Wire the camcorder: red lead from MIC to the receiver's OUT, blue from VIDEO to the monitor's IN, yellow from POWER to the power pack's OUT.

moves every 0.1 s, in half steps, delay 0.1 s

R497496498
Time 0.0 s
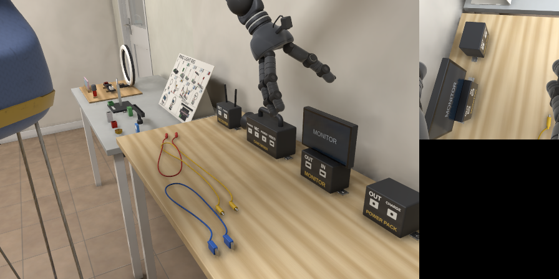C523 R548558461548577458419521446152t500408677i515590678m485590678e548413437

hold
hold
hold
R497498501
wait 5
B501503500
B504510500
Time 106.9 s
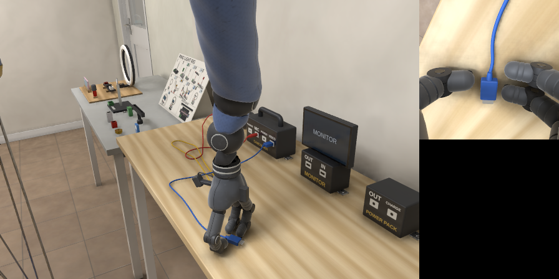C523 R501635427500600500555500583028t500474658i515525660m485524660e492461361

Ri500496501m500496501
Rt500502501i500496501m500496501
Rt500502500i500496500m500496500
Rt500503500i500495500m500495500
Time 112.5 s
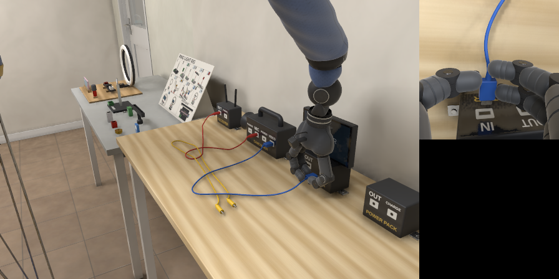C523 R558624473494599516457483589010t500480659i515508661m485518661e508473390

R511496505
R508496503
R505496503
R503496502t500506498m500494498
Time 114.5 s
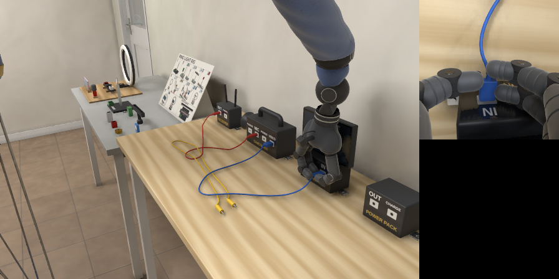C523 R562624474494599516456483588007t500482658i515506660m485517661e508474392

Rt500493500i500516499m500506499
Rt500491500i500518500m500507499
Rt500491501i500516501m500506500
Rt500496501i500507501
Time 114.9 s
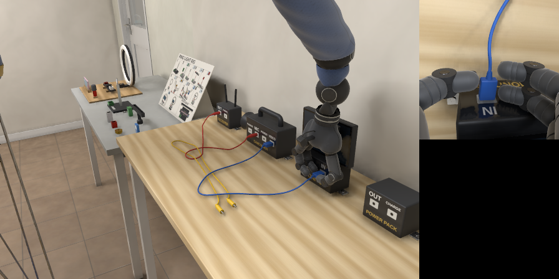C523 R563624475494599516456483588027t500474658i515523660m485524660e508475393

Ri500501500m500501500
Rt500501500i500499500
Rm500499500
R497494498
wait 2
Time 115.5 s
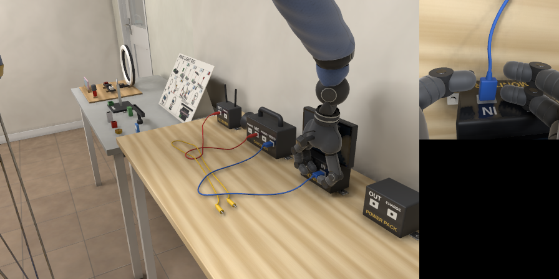C523 R563624474494599516456483588029t500474659i515525660m485525660e508474392

hold
R491472496
R478450490500502500500
R449446479504506498500t500503499i500497499m500497499
R423458468504514493500t500502500i500498500m500498500
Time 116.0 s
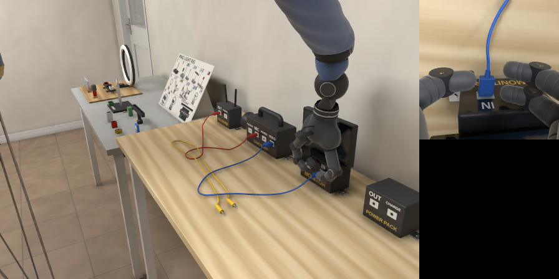C523 R560618473495598516457483589028t500474659i515525660m485524660e505470384

R416474468506530487500t500505498i500496499m500496499
R421488479510544481500t500500501i500499501m500500501
R428496486513550477500t500503499i500497499m500497499e464480438
R429498487511552476500t500499501i500501501m500501501
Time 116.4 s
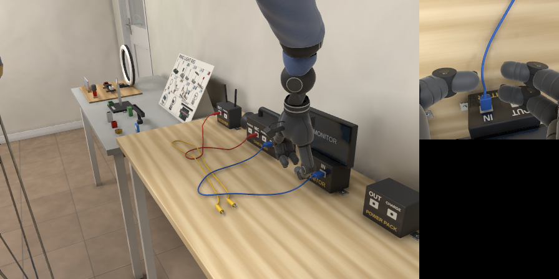C523 R543613468511597521479482596022t500477658i515522660m485522660e497463368

R428500486505554477500
R427500488502556479500t500498501
R427504488498556484500
R428506489496556492500
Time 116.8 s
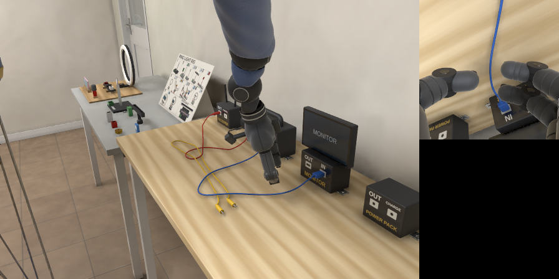C523 R529614465534593515516479597023t500476659i515522660m485522660e496463367

R430508490494554501500
R432510491495554511500
R437514487497554519500
R437516487500552526500
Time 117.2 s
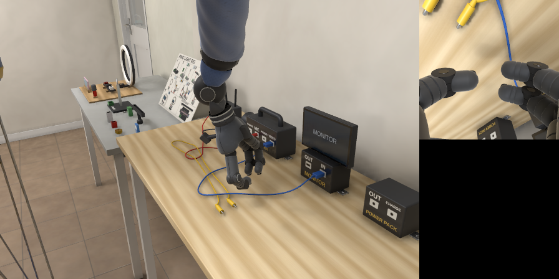C523 R515616462533594499553482583024t500476659i515523660m485522660e501469376

R439516486505552529500
R441514485508552532500
R443518484512550529500
R447524486514546526500
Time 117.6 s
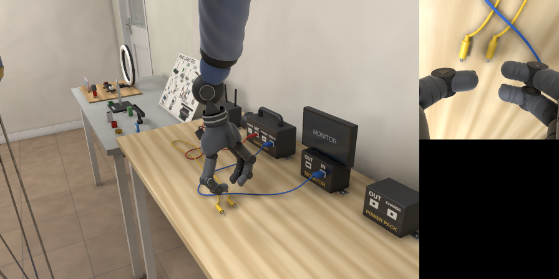C523 R502620459512599495583493556024t500476659i515523660m485522660e501469376

R462530489510532518500
R484532495
R496522499502502504500
hold
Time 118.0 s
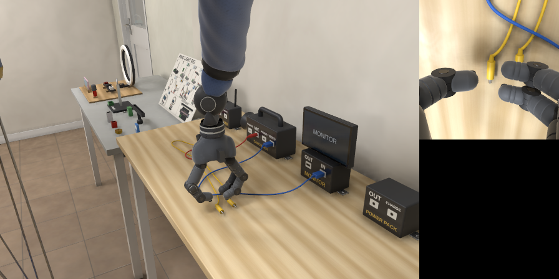C523 R495627458501600499592499539024t500476659i515523660m485522660e501470376

R497498498
hold
hold
R493510503
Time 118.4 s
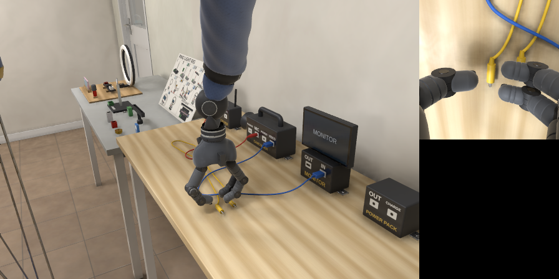C523 R495628458501600500592500539024t500476659i515523660m485522660e501469375

R489526509
R484528506
R479516498
R477504492
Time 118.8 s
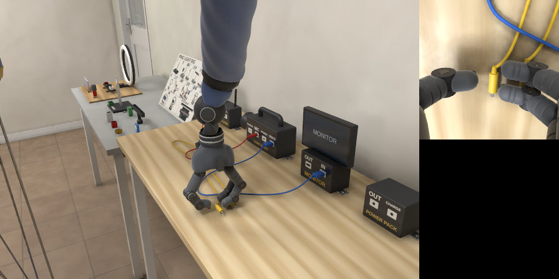C523 R493633459500600500592500539024t500476659i515523660m485522660e503472379

R476500489
R484502492
R492504497
hold
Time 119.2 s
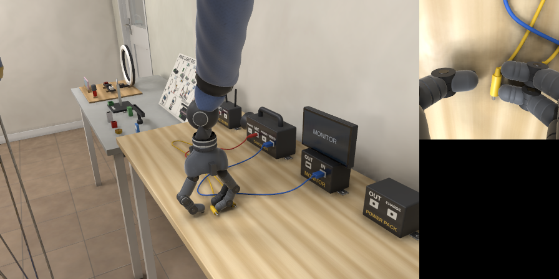C523 R489634457501600500592499539024t500476659i515523660m485522660e503472378

R500500500
Rt500506500i500495500
hold
hold
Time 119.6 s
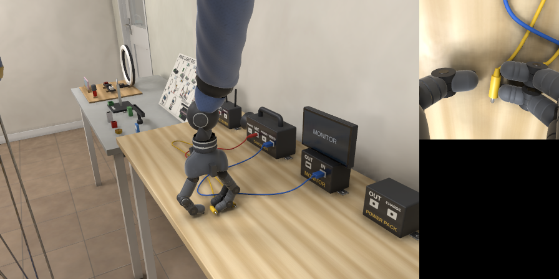C523 R490634457500600500592500539020t500479659i515520660m485522660e503472378

Rt500503500i500495501
Rt500503500
Ri500495500
Rt500503500i500495500
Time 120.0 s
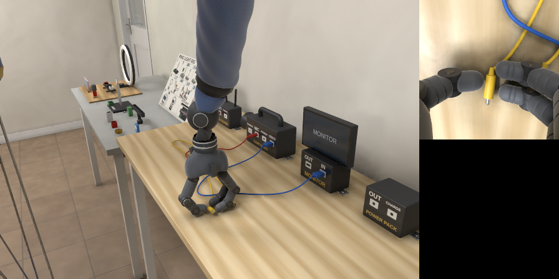C523 R490634457500600500592500539013t500483659i515515660m485522660e503472378

Rt500503500i500495500
Rt500503500i500495500
Rt500498500i500495500
Ri500495500
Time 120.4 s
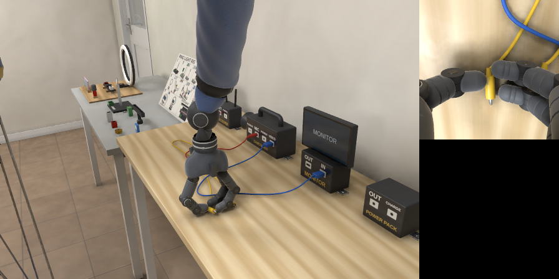C523 R490634457500600500592500539008t500486659i515510660m485522660e503472378

Ri500495500
Ri500495500
Rt500503499i500498499m500498499
Rt500504498m500497499
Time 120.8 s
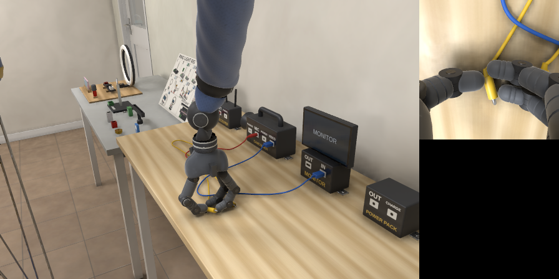C523 R490634457500600500592500539009t500483659i515506660m485522660e503472378

Ri500499498
R497494501m500497499
R497486501t500504498i500497498
R497476501m500497499
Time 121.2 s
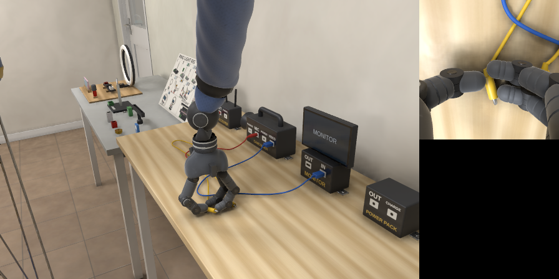C523 R489634457500600500592500539006t500485658i515507660m485520660e502472378

R497468501t500504498i500496498
R496464499t500505498m500497499
R497462501m500496498
R498464499499500502500t500506497i500494497
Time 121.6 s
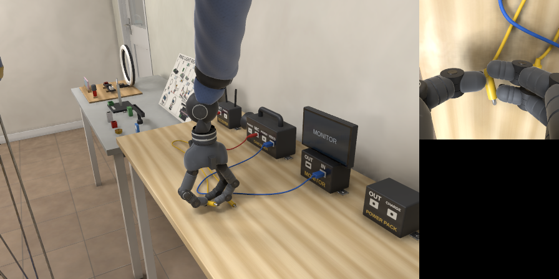C523 R489628457501600500592499539005t500485658i515507660m485519659e501469375

R498470499
R498480499t500505498m500497499
R497490501m500497500
Rt500502502i500504502m500498502
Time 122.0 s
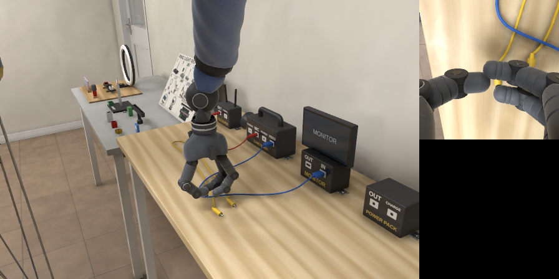C523 R489622457500600500592500539000t500491656i515503658m485516658e500467373

Rm500498502
Rt500501502m500497502
Rm500496501
Rm500495500
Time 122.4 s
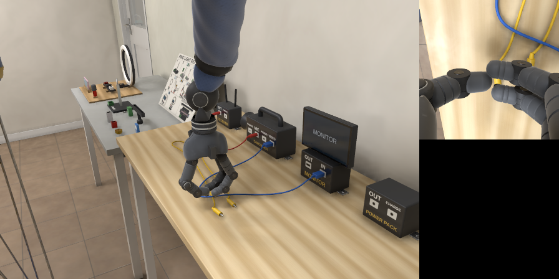C523 R489622457500600500592500539000t500492658i515507660m485513660e500467373

Rm500495500
R500502500t500491500i500508500m500504500
R508512503t500484501i500516500m500513500
R514520504
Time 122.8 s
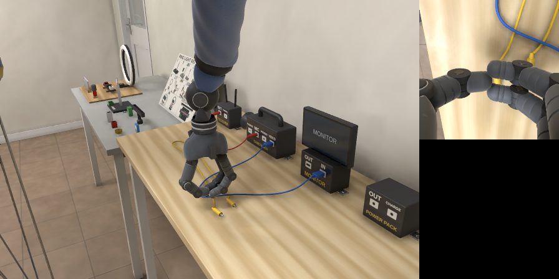C523 R490623457500600500592500539000t500488659i515510660m485511660e500468374

R514518504t500492500m500509500
R508512503t500497499
hold
hold
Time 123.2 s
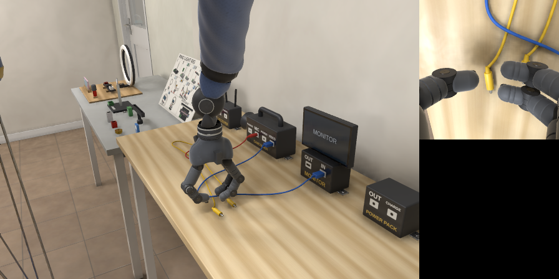C523 R493627458500600500592501539023t500476659i515522660m485522660e501470376

hold
hold
R496506492501486498500
R494514487501474498500
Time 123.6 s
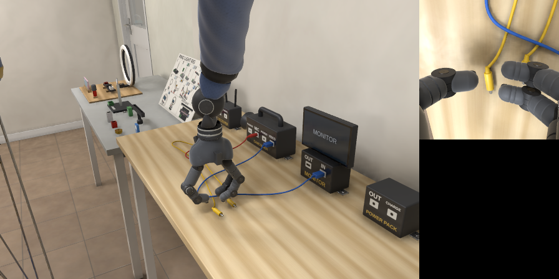C523 R493627458500600500592500540024t500476658i515523660m485522660e501469376

R493520486500474500500
R493522488500480500500
R491518489
R488512490501496498500
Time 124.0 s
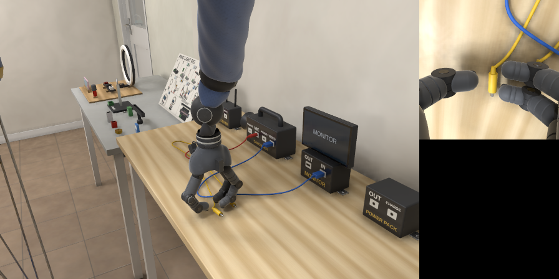C523 R492632455500600500583500555024t500476658i515523660m485522660e501471376

R491508496
R497504501
hold
hold
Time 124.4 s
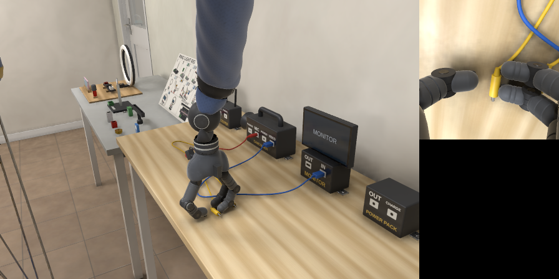C523 R491634454501600500583499556024t500476658i515522660m485522660e502471377

Rt500506500i500496500m500496500
Rm500495500
Rt500506500i500496500m500495500
Ri500496500m500495500
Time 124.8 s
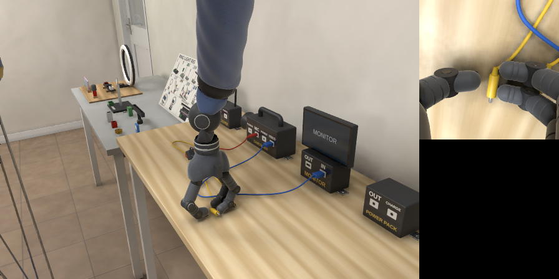C523 R491634454501600500583499556015t500481658i515519659m485519660e502471376

Rt500502500i500496501m500495500
Rt500503500i500496501m500495500
Rt500503500i500496500m500495500
Rt500504500i500495500m500495500
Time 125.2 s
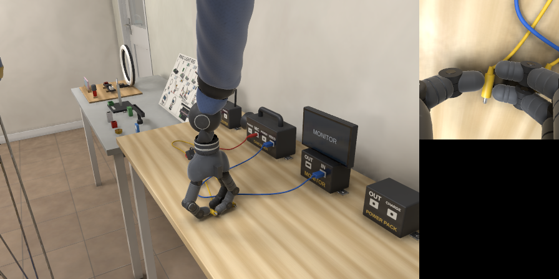C523 R491634455501600500583499556008t500484659i515515660m485514660e502471376

Rt500498500i500495500m500500499
Ri500495500
Rt500505497i500496497m500495497
Rt500515492i500491494m500488494
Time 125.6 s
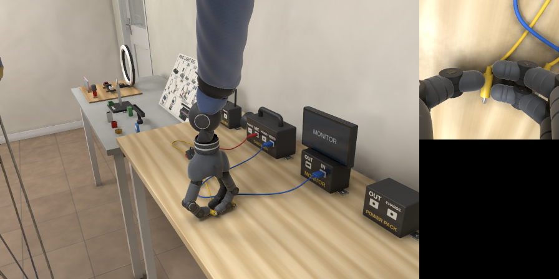C523 R491634455501600500583499556007t500483659i515511661m485513660e502471376

Rt500516491i500490494m500486494
R497490501t500515491i500490494m500487494
R497480501t500515491i500489494
R497470501t500516490i500488493m500486493
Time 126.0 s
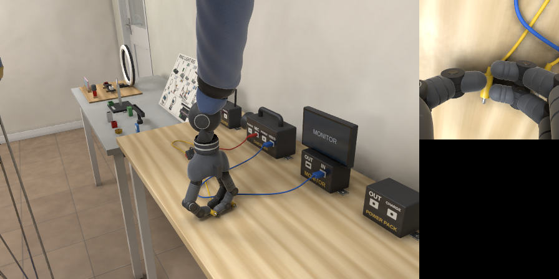C523 R491633454501600500583499556002t500486658i515511659m485511660e501470376

R497464501t500517489
R497462501
R498464499t500518488i500486492m500485491
R498468499
